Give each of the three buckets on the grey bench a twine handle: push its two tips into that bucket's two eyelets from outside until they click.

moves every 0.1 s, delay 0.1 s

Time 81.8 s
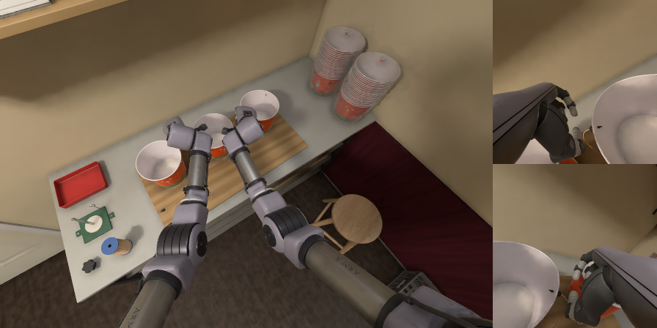C564 R494674379484596523501477597009t516530609i522563609m505543574r489540566l473538559e525628268 L439674365499599514557512419009t515471608i522437609m505457574r489460566l473462559e465623258

R522503491497501499500 L493493477481520509500
R524503489497501499500 L494492473480524509500
R524503487497501499500 L495492471480527509500
R524503487496501499500 L497492470480528508500
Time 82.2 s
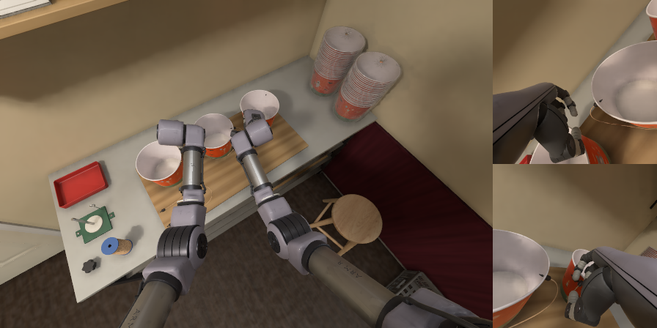C564 R503675375485597519502481598009t516530609i522563609m505543574r489540566l473538559e528633264 L436670354487599491530495405009t515471608i522437609m505457574r489460566l473462559e465624257

R522502487497500499500 L499492472482529505500
R520501487497499499500 L500492473484531504500
R519502485497499499500 L500494473485532503500
R518501485497499499500 L502495473486532502500
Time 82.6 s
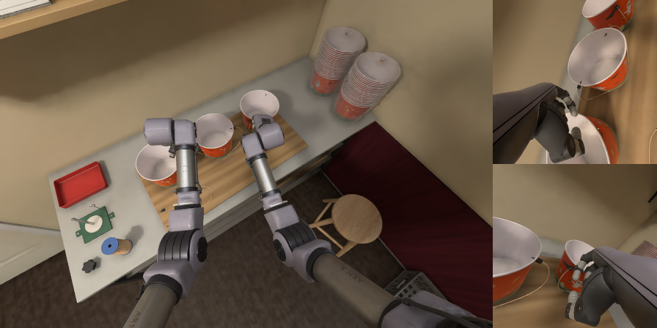C564 R512676369486598515501485599009t516530609i522563609m505543574r489540566l473538559e533638259 L435667342471593477489473404009t515471608i522437609m505457574r489460566l473462559e465627255

R517500485497499499500 L502494475488532501500
R515500485497498499500 L503494475489533500500
R515500485497498499500 L503494475490534499500
R515500485498497499500 L503494476491534498500
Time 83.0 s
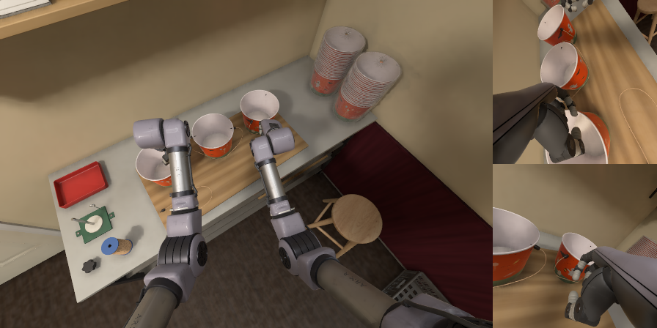C564 R519676363487599511499489599009t516530609i522563609m505543574r489540566l473538559e536641255 L436665332459589479449459425009t515471608i522437609m505457574r489460566l473462559e465629253

R513500486498497499500 L502494479493530498500
R510499487498498499500 L501495482495526498500
R507499491 L501497487496518499500
L500498493497510499500
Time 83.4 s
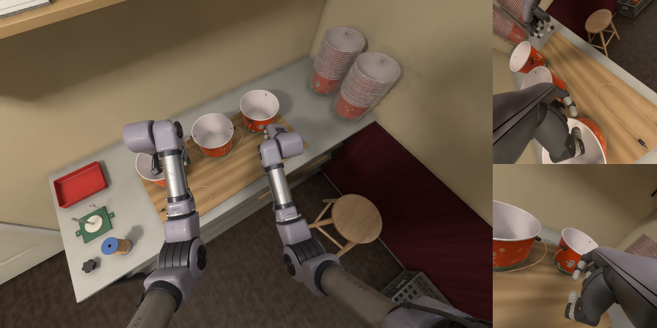C564 R524676357488599508496492600009t516530609i522563609m505543574r489540566l473538559e540644250 L436662324455589490422455455009t515471608i522437609m505457574r489460566l473462559e464631251

hold
R500500500
L500500500
hold
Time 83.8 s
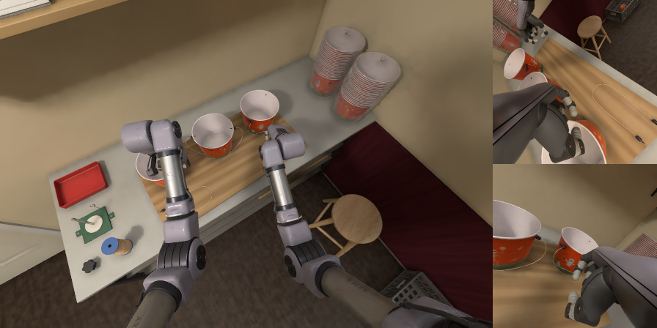C564 R525676356488599508496492600009t516530609i522563609m505543574r489540566l473538559e540645250 L436662323455589491420455461009t515471608i522437609m505457574r489460566l473462559e464631251

hold
B499502500
B497508501
B492518503
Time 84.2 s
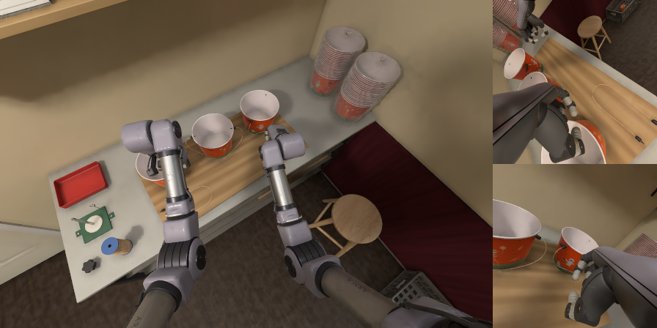C564 R525676356488599508496492600009t516530609i522563609m505543574r489540566l473538559e540645249 L436662323455589491420455460009t515471608i522437609m505457574r489460566l473462559e464631251

R498501499 B488529505
B484538506
B480547507
B477554508
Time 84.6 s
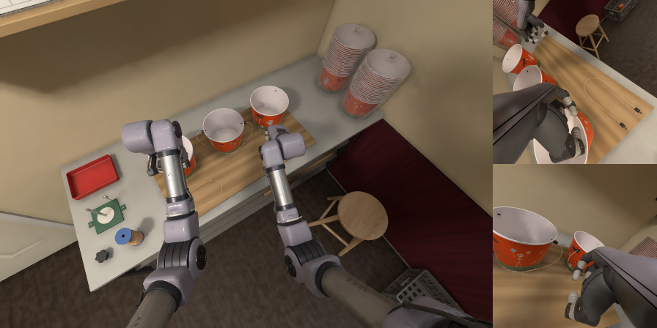C566 R523679351488599507494492599009t516530609i522563609m505543574r489540566l473538559e542648246 L435665316455589490421455459009t515471608i522437609m505457574r489460566l473462559e466634246

B475559509
B474563509
B473565509
B473565509
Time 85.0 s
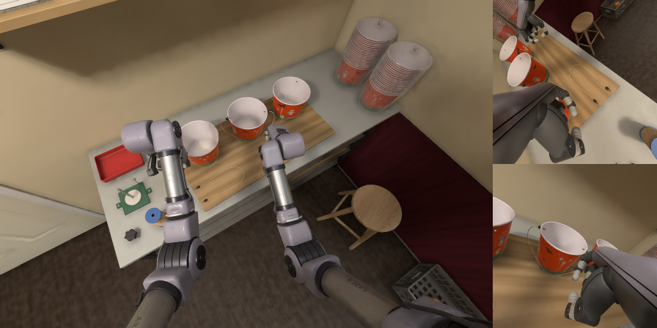C564 R525675358488599507496492600009t516530609i522563609m505543574r489540566l473538559e544644253 L437661324455589491420455460009t515471608i522437609m505457574r489460566l473462559e467630254

B472565510
B473563510
B475558509
B478551508
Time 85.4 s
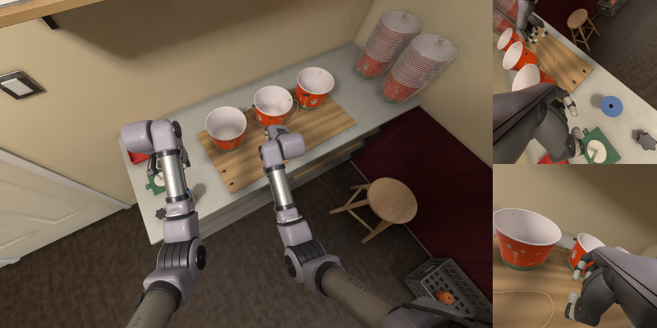C565 R519678355488599507494492600009t516530609i522563609m505543574r489540566l473538559e539647250 L431664320455589490421455459009t515471608i522437609m505457574r489460566l473462559e463633250

B481545507
B485537505
B488529504
B492519503
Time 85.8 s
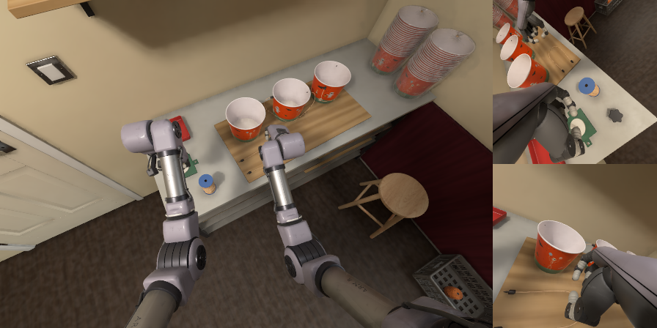C565 R518677353488599507495492600009t516530609i522563609m505543574r489540566l473538559e537645248 L430663319455589490420455460009t515471608i522437609m505457574r489460566l473462559e460632248

B496509502
hold
hold
hold
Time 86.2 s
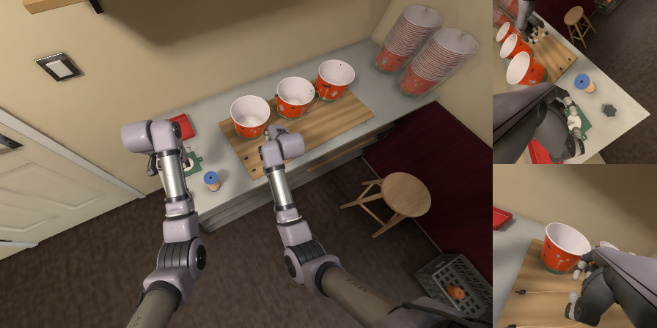C565 R526679357489599508496492600009t516530609i522563609m505543574r489540566l473538559e541647250 L438664323455589491420455460009t515471608i522437609m505457574r489460566l473462559e465633251

hold
hold
hold
R498504501500499500500 L503502503500505500500
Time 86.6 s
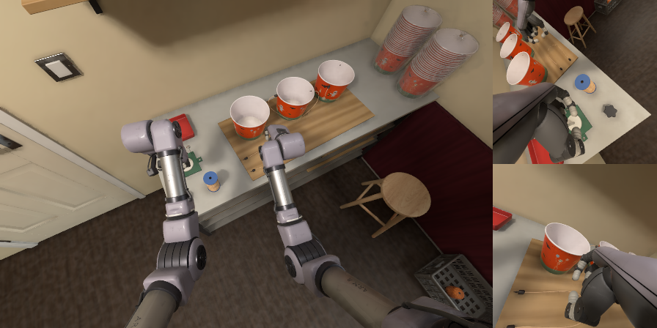C565 R526679356488599508496492600009t516530609i522563609m505543574r489540566l473538559e541647250 L438664323455589491420455460009t515471608i522437609m505457574r489460566l473462559e465633251

R496508501499498500500 L506504505499510499500
R492515502498496499500 L512506509498519498500
R489520503497495499500 L516507512499527497500
R487524503497494499500 L519508513500533496500
